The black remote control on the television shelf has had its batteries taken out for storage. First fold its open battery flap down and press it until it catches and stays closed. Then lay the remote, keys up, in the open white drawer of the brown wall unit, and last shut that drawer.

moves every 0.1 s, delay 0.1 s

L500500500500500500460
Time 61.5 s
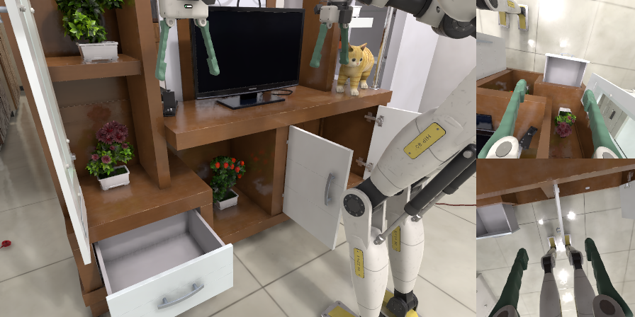C526 R573536497500600500585500553124e656500482 L468533428500600500415500447124e462425363

R504501504501500500500 L500502503501496500460
R510502510502500501500 L499504508503491500460
R517502516503500502500 L499507515507484501460
R522503521504500503500 L499510522510476501460
R524504524505500503500 L498512527512470500460
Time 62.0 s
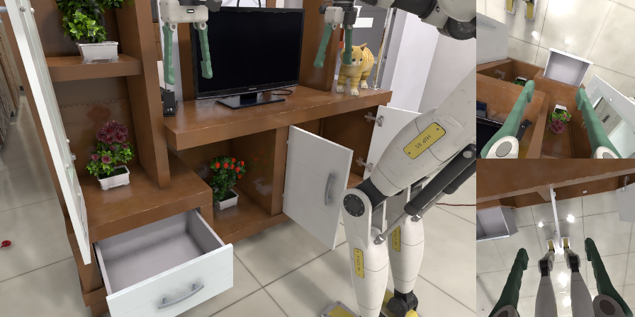C526 R580537503497600505585500553124e664501484 L468536434498600509431505428077e463427362

R524504524505500503500 L496514530513466500460
R524503525505500503500 L496514532514464500460
R525504524505500503500 L496513533514463499460
R520503519504500502500 L496510526511471498467
R511502511502500501500 L497506515507483498500
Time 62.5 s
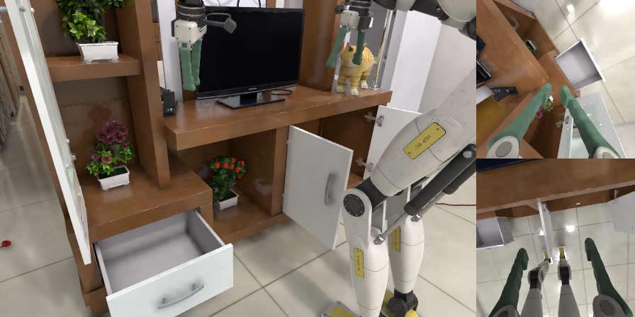C526 R593539516491599513585500553124e680502485 L466543450488596527486525404005e464434364

R506501507 L498503509504490498500
R505501505502500500500 L498502508503492499500
R505501505 L499502508503492499500
R506501506501500501500 L499502508503492499500
R506501506501500501500 L499503507503492498500
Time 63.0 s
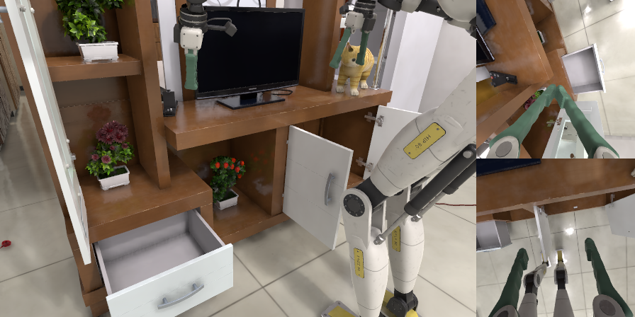C526 R596539519490598515584500554124e684501485 L465545455486594531504532405000e465437365

R505501505 L499503508503492498500
R505501505501500501500 L499503508503492499500e507516499
R505501505 L499502509503492499500e514528493
R506500505501500501500 L500502507502492498500e519533491
R506500505502500500500 L498502506502492498500e520532493
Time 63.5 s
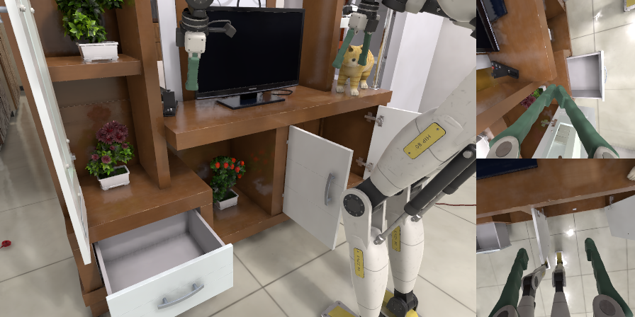C526 R599539522489598517584501554124e687501484 L465546460485593533519536409000e470447363

R506501506502500500500 L497502507503492498500e520530495
R506502506 L498503508503492497500e519530497
R505500506501500501500 L498502508503491498500e519528500
R505501505 L498503507502491498500e520527502
R505501505501501501500 L498502508502492498500e520526503
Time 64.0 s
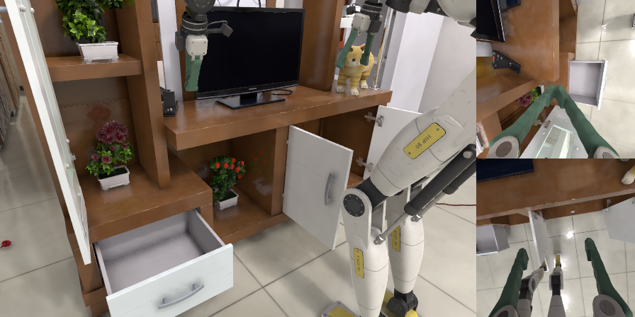C526 R602540525488597519584500554124e691501484 L463548463484592535536539415000e481463362

R506501506502500501500 L498502509503491498500e523529505
R507501507 L497503513505486496500e533539511
R507501507501500501500 L496504518506482494500e542545519
R506501506501501501500 L496505518506480493500e544543526
R505501505 L495505521507478492500e545539531
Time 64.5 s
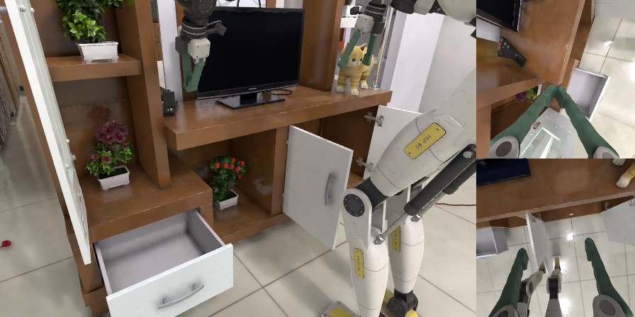C526 R605540528486597521585500553124e694500482 L462549471483590539561541432000e499484370

R503500503501500500500 L494506524508475492500e545534536
L493506527508473491500e543528538
L491506531508470490500e541523544
L488505536508467490500e541519551
L484505542507466489500e534511556
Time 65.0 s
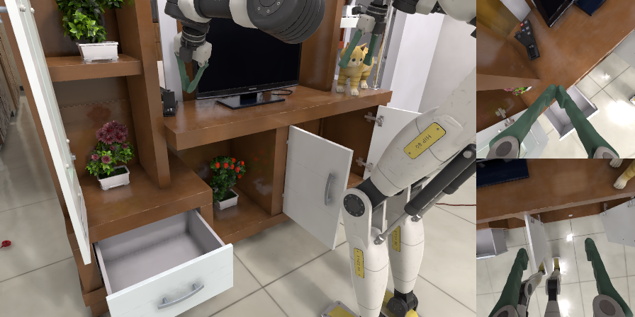C526 R606540529486597522585500553124e695500482 L457553487479588542593532481000e523498394

L480504547506467488500e519502558
L476501549504471489500e502492558
L474499548501476490500e489484558
R499500500 L472496546499481491500e480477557
L474496543499485492500e476472554
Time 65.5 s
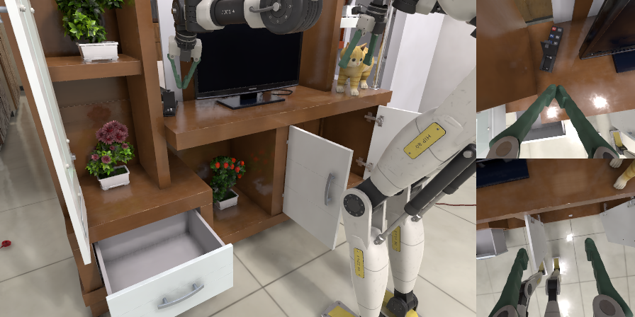C526 R606540529486597522585500553124e695500482 L446555512480591537595509529000e523493427

L479496533499489495500e479473542
L484496522499493498500e485479528
L490497510499496500500
hold
hold
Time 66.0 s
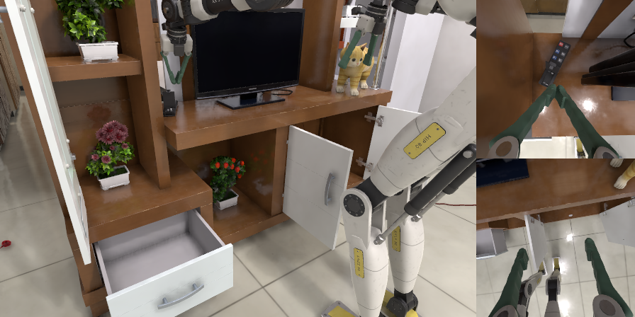C526 R606540529486597522585500553124e695500482 L440554523482593533592503540000e517484441

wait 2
L499500500
R500501500 L499499500
R500503499
R501505499e501505500 L500499501e501506501
R501508499e500509500 L500499501e502512502
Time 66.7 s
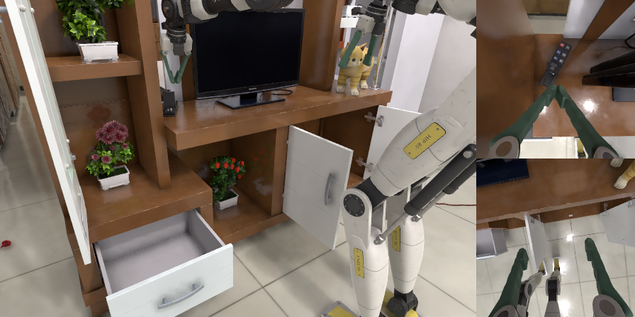C526 R606541529486597522585500553124e695500482 L440554523482593533591504540000e517484441

R501510499e500511501 Le502515501
R500510500500500500500e500512503 Le501515501
R500513500e500514503 Le501518501
R500515500e501516503 Le501520502
R500516500e501518503 Le501521502
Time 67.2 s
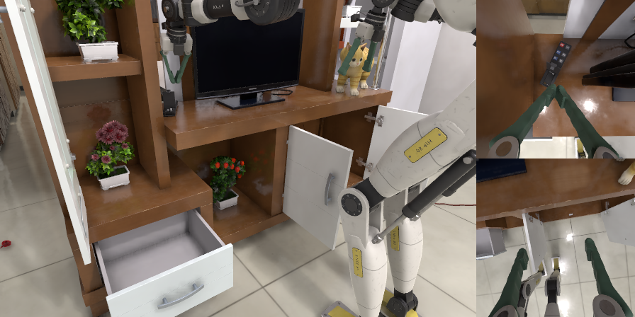C526 R606548528487597522585500553124e696508483 L440554523482593533591504540000e518494442

R500517500e500519504 Le500522502
R500518500e500520504 Le499523503
R500519500e501521503 Le499522503
R500520501e500521502 Le498522504
R500521501e500521502 L500499500e498521504
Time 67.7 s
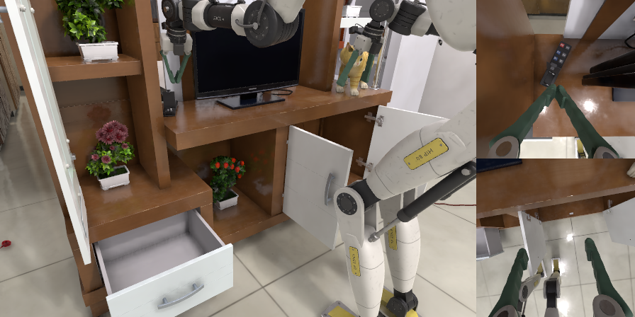C526 R606558528487597522585500553124e696519485 L440554523482593533591504540000e518507443

R500521500e501520502 Le497520504
R499521500e501519502 Le497519504
R499521501e501519502 Le496518503
R500521501e501519502 Le496518504
R500520500e501519501 L499500500e496518504
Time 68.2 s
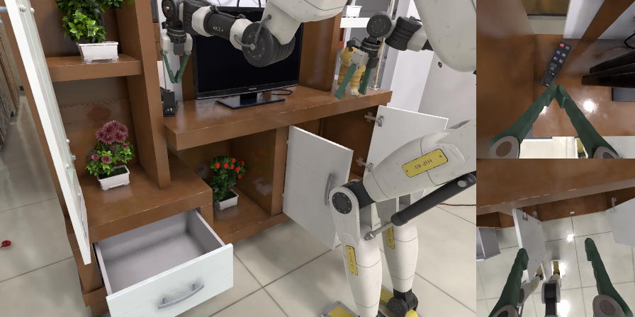C526 R606570529486597522585500553124e697530486 L440553523481593533591504540000e516517445

R500519500e501519502 L500501500e496518504
R500518500e501519502 Le495517504
R500516500e500518502 Le496516505
R500514501e500516502 L500501500e496514504
R499513501e500513501 Le497511504
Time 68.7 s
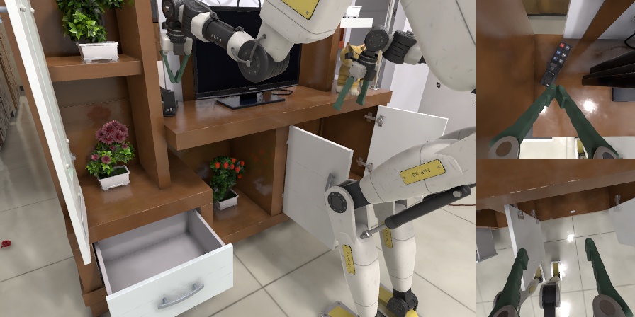C526 R606580529486597522585500553124e697540487 L440554523482593533591504540000e514527447

R500511500e501510500 Le497509503
R500509500e501508500 Le498507502
R500507500e501506500 L500501500
R500505500e501504500
R500503500
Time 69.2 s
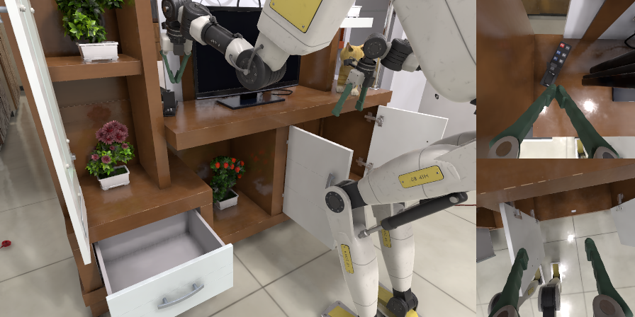C526 R606585529486597522585500553124e697544487 L440554523482593533591504540000e513530448

hold
hold
L495502509
L490504518500499500500
L486505525
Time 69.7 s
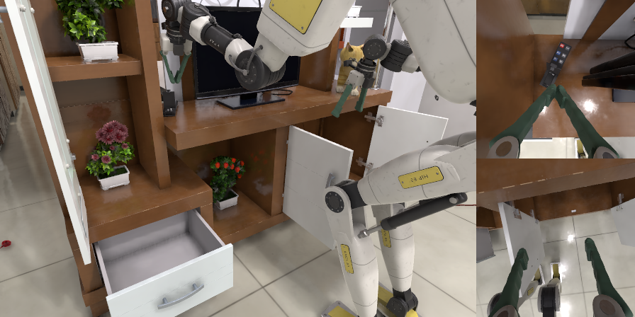C526 R606585529486597522585500553124e697544487 L438554526482593533591504540000e511528450

L484505529500499500500
L483504531500499500500
L483505531500499500500e487475523
L486512526
L490519519
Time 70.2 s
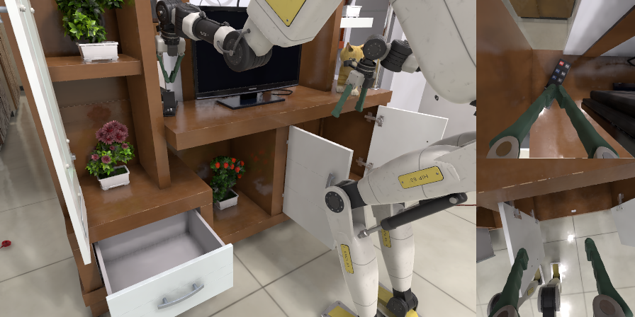C526 R606586529486597522585500553124e697544487 L429557542482593532591503542000e503516461

L495522507501499501500
L500520494501497501500
R500500500 L503513481500494501500
L503505474499491502500
L503505472499490502500
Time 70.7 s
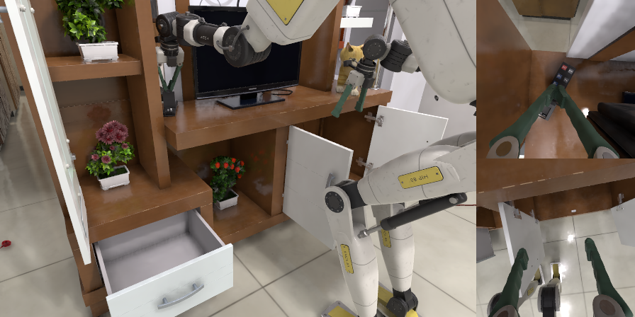C526 R606585529486597522585500553124e697544487 L428566539479593531588504548000e505521457

L503509473499490501500
L502514477499492500500e507513486
L502517482499493500500e508509492
L502518488499495501500
L501516492
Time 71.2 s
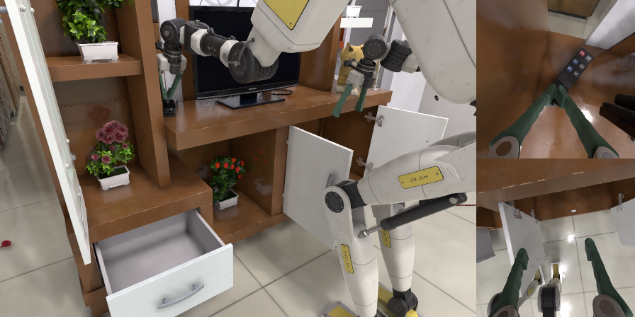C526 R606585529486597522585500553124e697544487 L430573527473593526579506561000e509528450

L500514495500499500500
L500512498500499500500
L500510500
L500509500
L500510500
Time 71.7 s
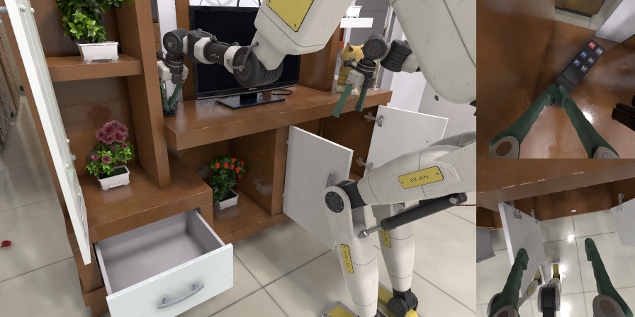C526 R606585529486597522585500553124e697544487 L430579525471592525578507563000e511529449

L500511500
L501508500
hold
hold
L501498500499500499540
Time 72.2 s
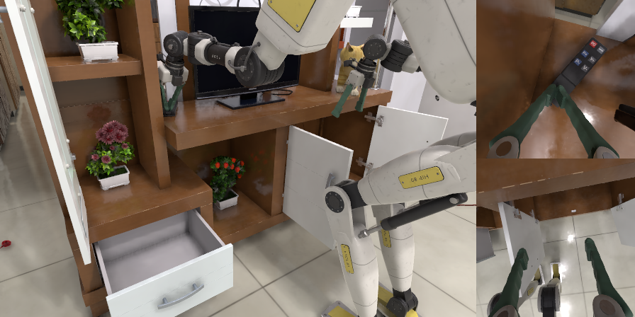C526 R606585529486597522585500553124e697544487 L430580525471592525578507563000e512529449

L502490502499501499540
L501488509499505500540
L501493514499510500540
L501498517498513500540
L499499518498515499540
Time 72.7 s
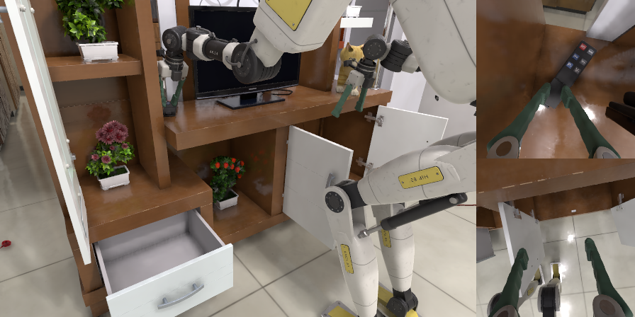C526 R606585529486597522585500553124e697544487 L430577530475593526585508552038e509526453

L498499516498516499530
L497500514498516500500
R500500500 L496502511498514500500
L496505509498511499500
L498509505499507499500
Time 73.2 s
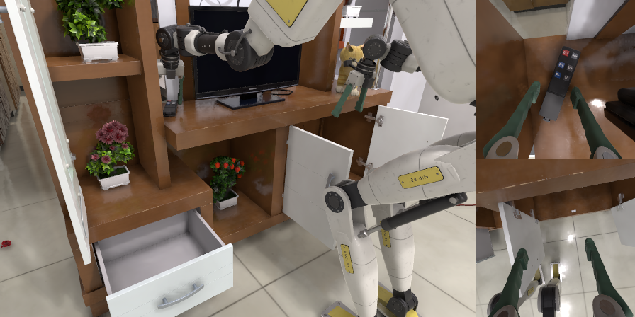C526 R606585529486597522585500553124e697544487 L429578538484595527596508527068e504518459

L499512502500503500500
L500513500
L500511500
L500507500
hold
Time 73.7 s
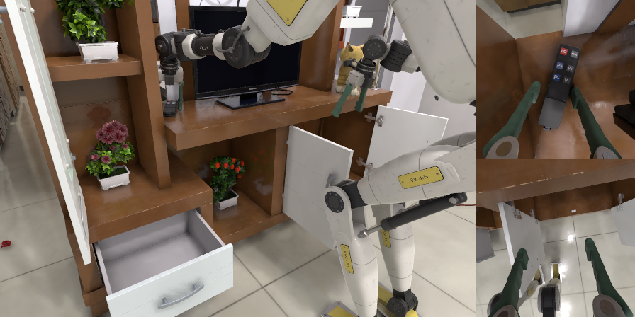C526 R606585529486597522585500553124e697544487 L428583538485595528597508524068e504517460

hold
L500500500500500500460
L500500500500500500460
L500500500500500500460
L500500500500500500460
L500500500500500500460
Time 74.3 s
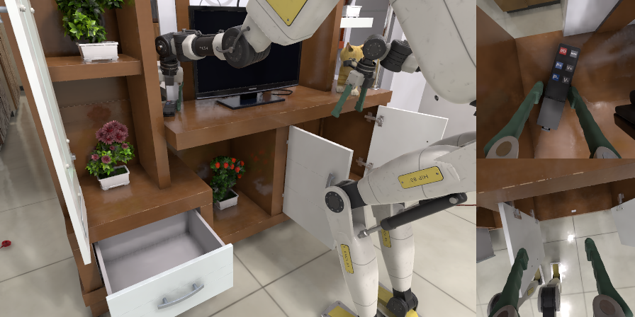C526 R606585529486597522585500553124e697544487 L429583538485595528597508524050e504517460

L500500500500500500490
L500500500500500500490
L500500500500500500490
L500495499
L500485499
